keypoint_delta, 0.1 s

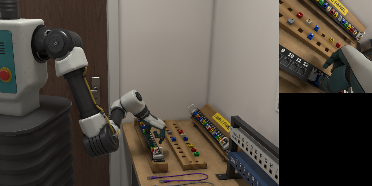R 74 611 1343, 0 100 1, 99 0 16, 10, tips 14 31 123, 15 68 126, 7 43 74, -10 40 66, -21 39 60. Base. Camera 677, 0 28 96, 100 -1 0

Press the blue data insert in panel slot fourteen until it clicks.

R501498499489501496514501500t501487503i499500499m500500500r500500500l500500500 B500500500
